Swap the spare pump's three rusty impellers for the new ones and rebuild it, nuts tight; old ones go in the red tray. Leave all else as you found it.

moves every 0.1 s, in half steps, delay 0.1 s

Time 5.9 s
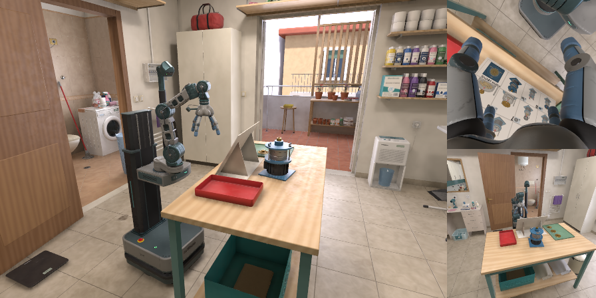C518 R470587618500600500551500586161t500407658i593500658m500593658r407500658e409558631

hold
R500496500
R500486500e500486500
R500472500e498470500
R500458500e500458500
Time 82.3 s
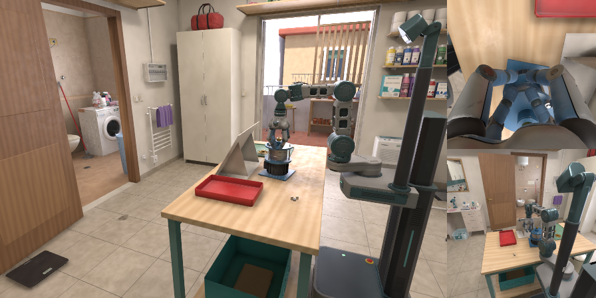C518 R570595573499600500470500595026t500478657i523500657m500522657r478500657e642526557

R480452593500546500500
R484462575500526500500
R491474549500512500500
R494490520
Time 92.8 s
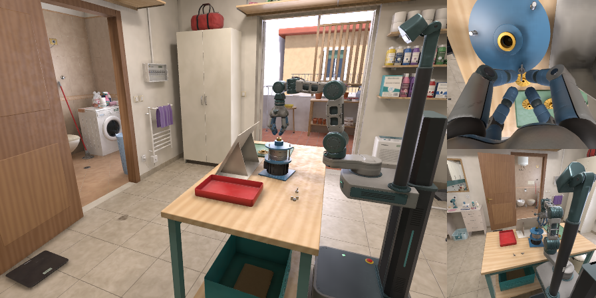C518 R579591614500600500463500593026t500478658i523500657m500523657r478500657e640526575

R497544495
R500536498
R500520500
R500506500
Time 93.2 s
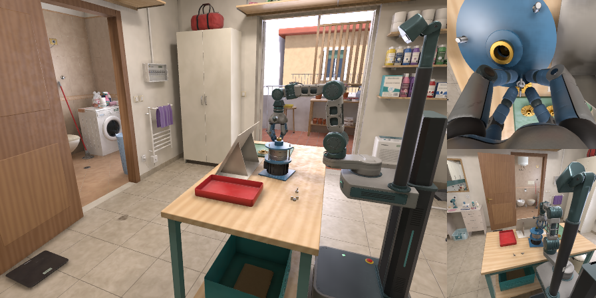C518 R578599613501600500462500593026t500478658i523500657m500523657r478500657e639526575

hold
hold
Rt500505500i495500500m500496500r504500500
hold
Rt500505500m500496500r504500500
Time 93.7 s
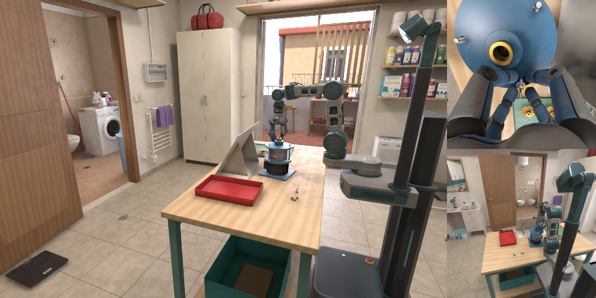C518 R578600613501600500462500593022t500480658i521500657m500521657r479500657e639526575

Rt500505500i495500500m500496500r505500500
Rt500505500i495500500m500496500
Rt500503500m500496500r505500500
Rt500500499m500501500r499500500
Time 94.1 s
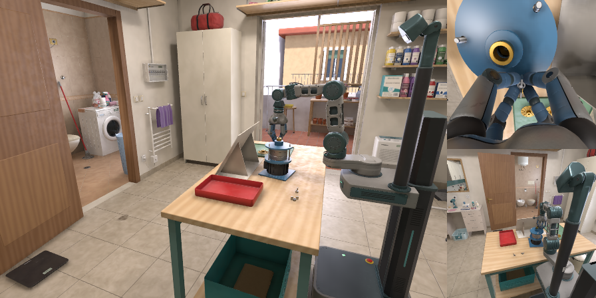C518 R578600613501600500462500593014t500485658i516500658m500517657r483500658e639526575

Rt500504498i496500498m500496498r505500498
Rt500508496i491500495m500491495r510500494
Rt500510496i488500494m500488494r514500493
R500500500500494500500i489500494
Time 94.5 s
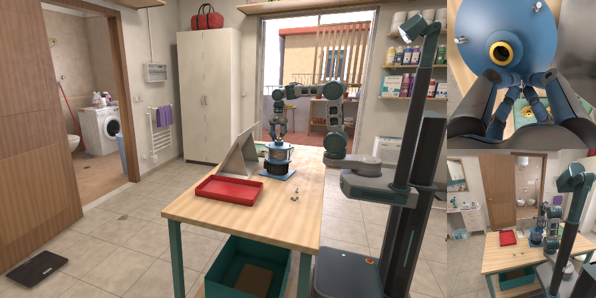C518 R578600613501600500462500593012t500486657i514500657m500516657r484500657e639526575

R500498500500472500500
R500494502500452500500t500506497i493500496m500493496r509500495
R500478502500462500500m500492496r510500495
R500460498t500507497i492500496m500491496r511500495
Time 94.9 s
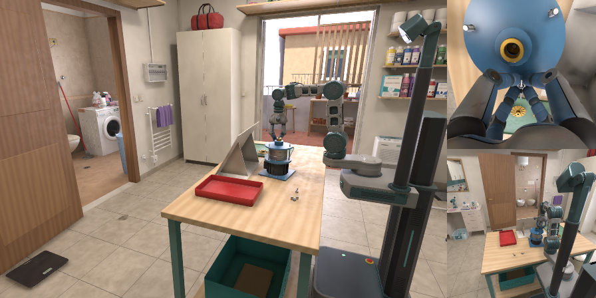C518 R578599613501600500442500582011t500486658i514500657m500516657r484500657e639526575

R497454486500496502500t500508496i490500495m500490495r512500494
R495458470t500507497i491500496m500491496r511500495
R493468440500498500500t500506497i493500496m500492496r510500495
R489478412500498498500r509500496
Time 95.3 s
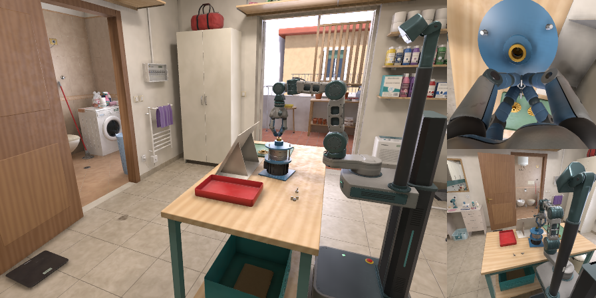C518 R578590608500600500439500580011t500486658i514500657m500516657r484500657e641526574

R486494390500496498500
R486508382500496500500i493500497m499492497
R485520380500496500500
R485528380498496500500i492500496m499491496r511500495
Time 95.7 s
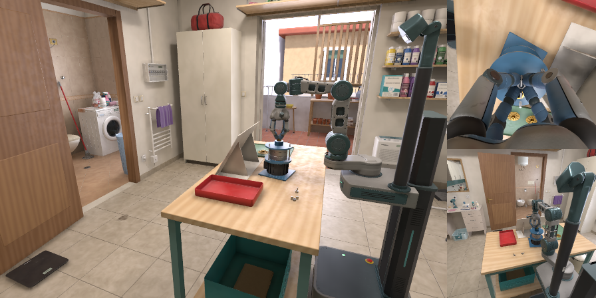C518 R575589585500600501437499578012t500486658i514500657m500516657r484500657e644526565

R484538385498496500500t500507496i491500495m499490495r512500494
R486548390t500508496i489500495m499488494r513500494
R487558394500496500500i490500495m499489494
R487566398m499489494r513500493
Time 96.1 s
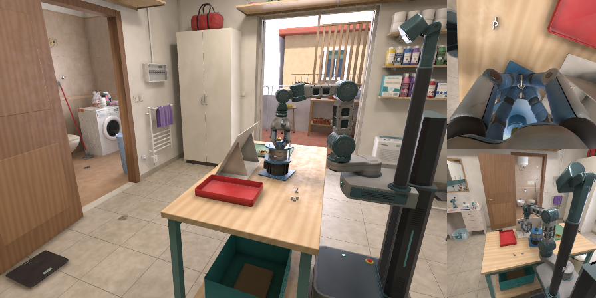C518 R571600558501600501435500576011t500486657i514500657m500516657r484500657e642526555

R489576406498496500500m499489494
R489588416
R491598430498496502500
R494604444
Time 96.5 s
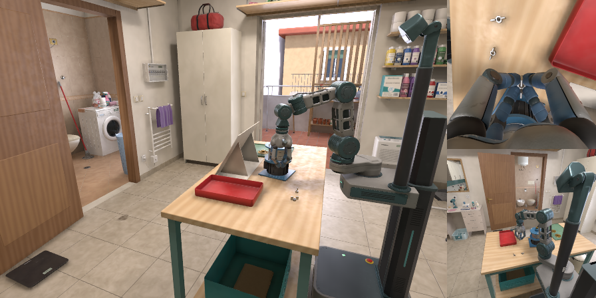C518 R569616541501600500434500575011t500486657i514500657m500516657r484500657e637526549

R496604464
R498596480
R498578492
R500558500
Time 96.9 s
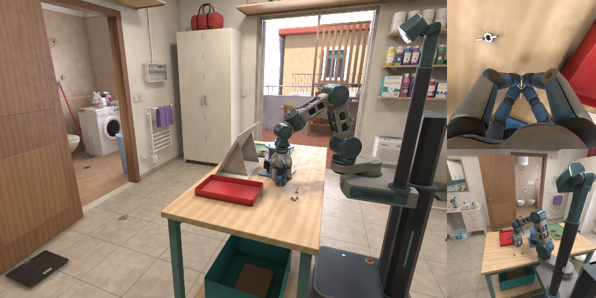C518 R569637534501600500433500574011t500486657i514500657m500516657r484500657e627529544

R500532502
R500512502
R500500502500498500500t500507497i492500496m499491496r511500495
Rt500505498i494500497m499493497r509500496
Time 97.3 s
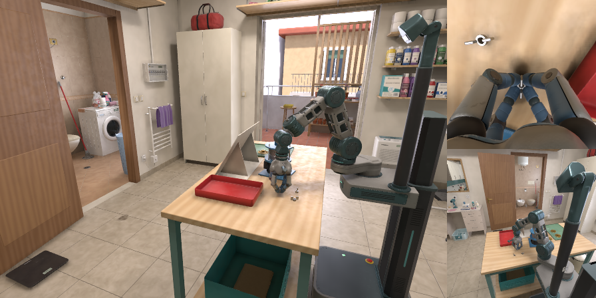C518 R569643534500600500433500574011t500486657i514500657m500516657r484500657e623531543

Rm499493497
Rt500506497m499492496
R500504500m499492496
R500510500m499492496
R500512500m499492496r510500495
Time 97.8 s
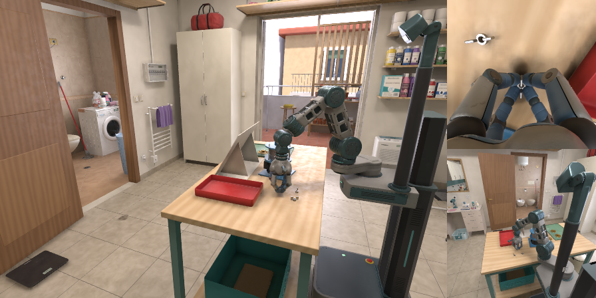C518 R568643534500600500432500574012t500486658i514500657m500516657r484500658e622531543

R500510500m498492496
R500506500m498492496
R500500500i492500496m498491496r511500495
Rt500507497m498490495r511500494
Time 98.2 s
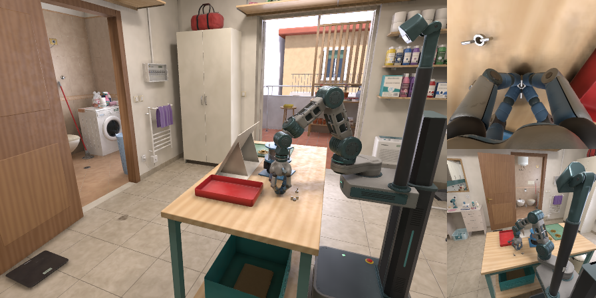C518 R568645534500600500432500574011t500486657i514500657m500516657r484500657e621532543

Rm498490495
Rm498490495
Rm498490496
Rm498490496
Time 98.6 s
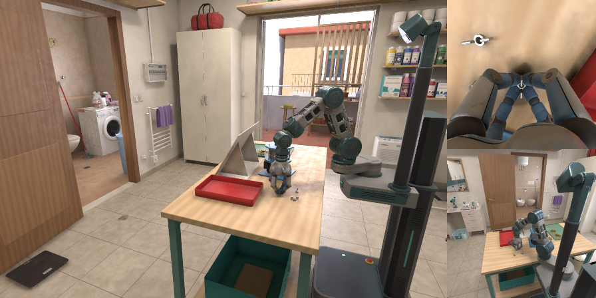C518 R568645534500600500432500574011t500486657i514500657m500516657r484500657e621532543

Rt500505497i493500496m499492496r510500495
R500500502t500502499i497500499m499496498r504500498
Rt500499500i501500500m500501500r499500500
Rt500497500i503500500m500503500r497500500
Rt500495500i505500500m500505500r496500500
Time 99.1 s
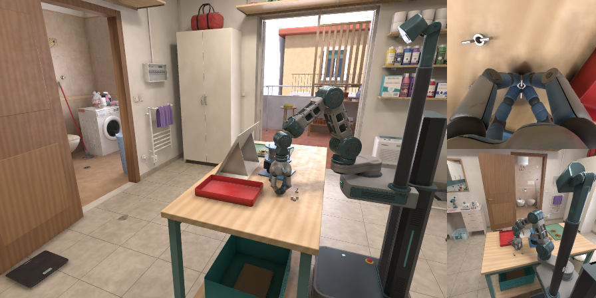C518 R568645534500600500432500574013t500485658i515500657m500517657r483500657e621532543

Rt500492500i507500500m500507500r493500500
Rt500493500m500505500r496500500
Rt500494500m500502500r498500500
R500498500t500497500
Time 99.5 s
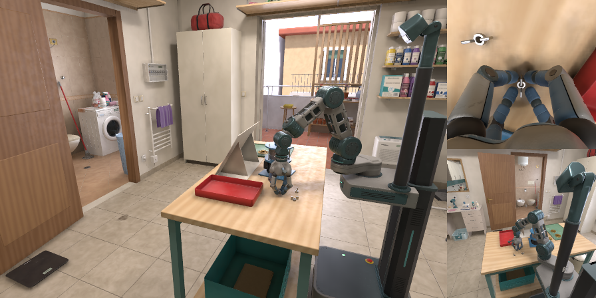C518 R568645534500600500432500574026t500478657i521500657m500523657r477500657e621532543

R500486500t500501500m500499500
R500466500i498500499m500498499r503500499
R500438502t500505498i493500497m500493497r507500497
R501412506t500501500i500500501m500500501r500500501
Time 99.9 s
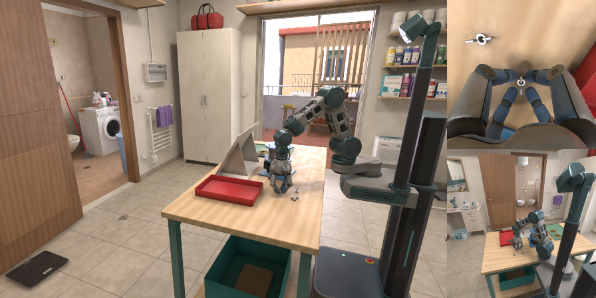C518 R568642534500600500432500574027t500477657i522500657m500523657r477500657e623531544

R502398520i502500501m500501501r498500501
R506392534
R507396552500502500500
R509402568
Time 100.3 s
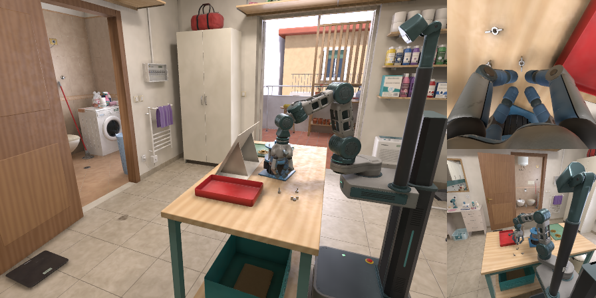C518 R569621538500600500432500574025t500478657i522500657m500522657r478500657e635527547

R512414581500500498500
R512424592
R514434599
R515444605
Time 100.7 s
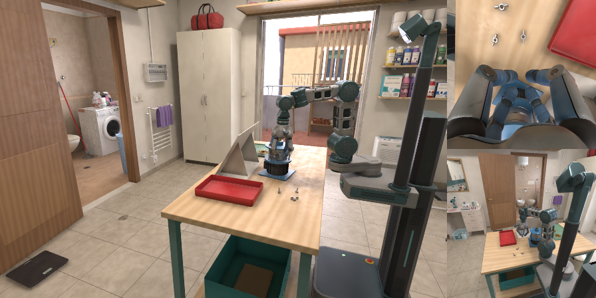C518 R571602554499600500433500574025t500478657i523500657m500522657r478500658e643526554

R516452609
R517460613
R516468607
R514476599
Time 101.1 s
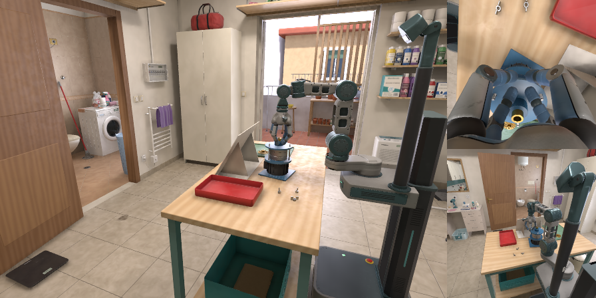C518 R575591580499600499433500574025t500478657i523500657m500522657r477500658e646525564

R512484581
R511490565500502500500
R504494538
R501498514
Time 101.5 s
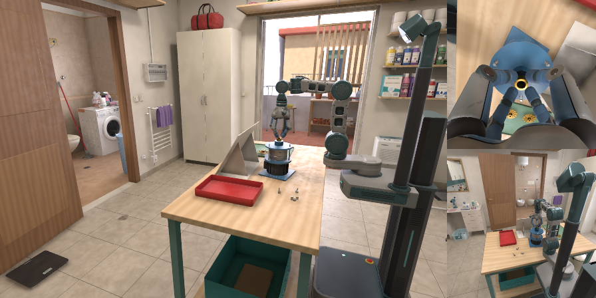C518 R578588595500600499433500574025t500478657i523500657m500522657r477500658e645526568

hold
hold
R500506500502500500500t500496500i503500500m500504500r496500500
R500514498t500484500i515500500m500516500r485500500
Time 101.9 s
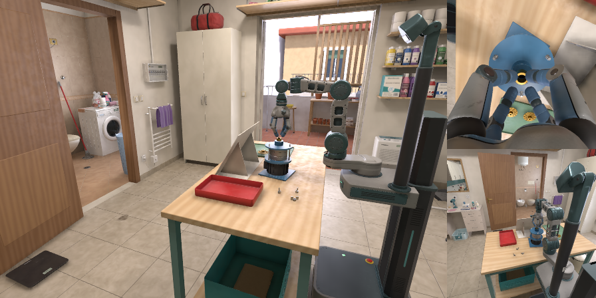C518 R578587597500600500433500574026t500478657i523500657m500522657r477500658e645526569

R499518496t500481500i518500500m500519500r482500500
R500522498r485500500
R498530500
R500540500
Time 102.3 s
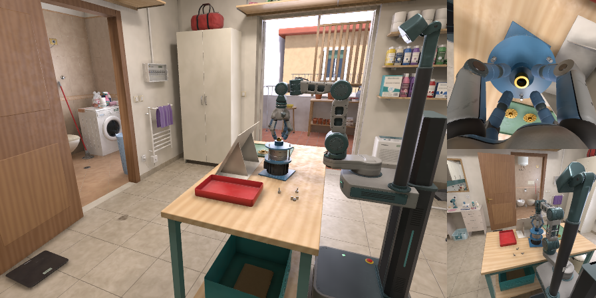C518 R578591596500600500433500574059t500460657i538500658m500538658r462500658e645526569

R500538500
R500532500i501500500
R500518500
hold
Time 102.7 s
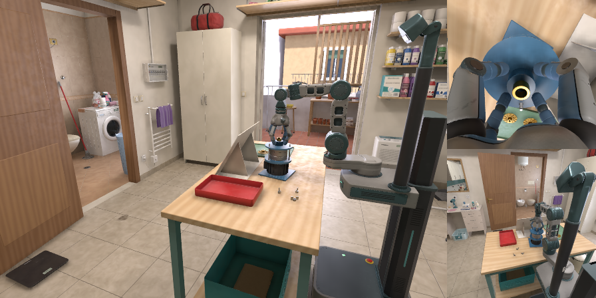C518 R578599596500600500433500574064t500458657i541500658m500541657r459500658e644526569

hold
Rt500505500i495500500m500495500r506500500
hold
Rt500505500i495500500m500495500
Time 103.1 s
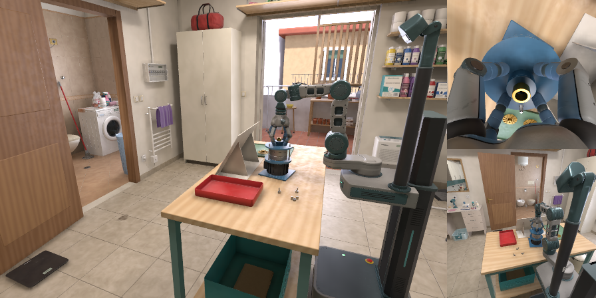C518 R578600596500600500433500574060t500461657i540500658m500540657r461500658e644526569

Rt500505500i495500500m500495500r506500500
Rt500505500i495500500m500495500r506500500
Rt500505500i495500500m500495500r506500500
Rt500505500i495500500m500495500r501500500
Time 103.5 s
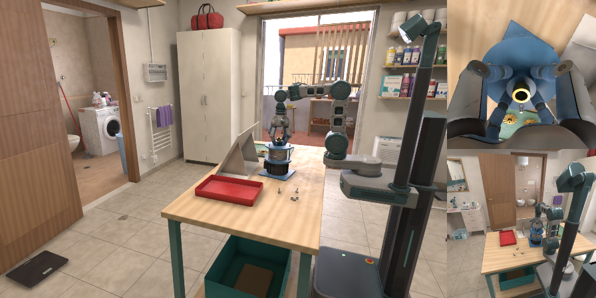C518 R578600596500600500433500574048t500467657i534500657m500534657r467500658e644526569

R500500500t500505500i495500500m500499500
Rt500505498i492500497m500492497r510500496
Rt500515493i476500489m500475489r528500488
Rt500525486i462500477m500460477r542500476
Rt500528485i459500474m500457474r544500473
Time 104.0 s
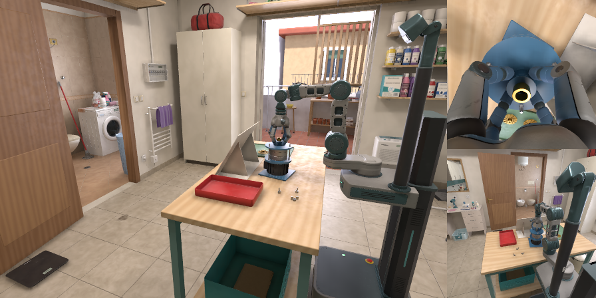C518 R578600596500600500433500574042t500470656i530500657m500531657r469500657e644526569

R500496500
R500486500
R500470500
R500452500
R503440503
